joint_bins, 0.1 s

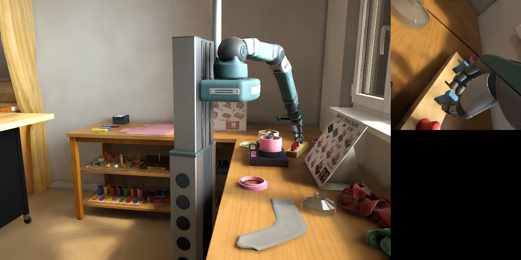R joints -69 83 60 -1 -12, 299 654 828, 13 -2 -99, 19 98 0, 26, tips 15 27 124, 21 67 125, 4 67 125. Torso joints 815. Base. Camera 350 -1189 1224, -34 92 -19, 94 35 -1

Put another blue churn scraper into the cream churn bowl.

128 128 128 128 128 53 128 132 128 128 124 128 128 123 128 128 128 128 128
